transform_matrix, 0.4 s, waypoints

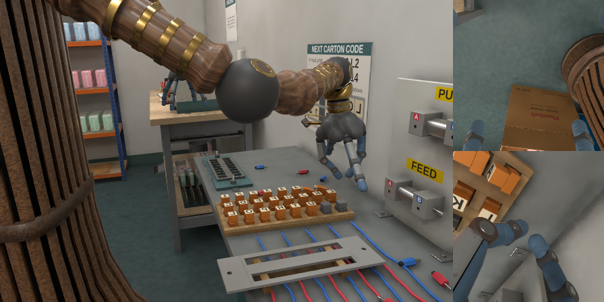R 736 45 909, 12 0 -99, 99 0 12, 7, tips 0 -14 180, 146 0 158, 0 13 179, -145 0 158. L 212 744 1022, 0 0 -100, 93 -38 0, 195, tips 0 110 179, 110 0 179, 0 -110 179, -110 0 179. Base. Camera 413 -862 1271, -1 96 -30, 100 -1 -5
right matrix: 0.005 0.993 0.120 0.736 1.000 -0.005 -0.004 0.045 -0.003 0.120 -0.993 0.909; gripper: 0.007; thumb: 0.000 -0.014 0.180; index: 0.146 0.000 0.158; middle: 0.000 0.013 0.179; ring: -0.145 0.000 0.158
left matrix: 0.377 0.926 -0.003 0.212 0.926 -0.377 0.000 0.744 -0.001 -0.003 -1.000 1.022; gripper: 0.195; thumb: 0.000 0.110 0.179; index: 0.110 0.000 0.179; middle: 0.000 -0.110 0.179; ring: -0.110 0.000 0.179
base: 0.000 0.000 0.000

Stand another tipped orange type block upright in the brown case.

right matrix: -0.117 0.990 0.084 0.714 0.993 0.118 -0.003 0.049 -0.013 0.083 -0.996 0.909; gripper: 0.019; thumb: 0.000 -0.021 0.179; middle: 0.000 0.021 0.179; ring: -0.147 0.000 0.158
left matrix: 0.377 0.926 -0.003 0.211 0.926 -0.377 0.001 0.743 0.000 -0.003 -1.000 1.023
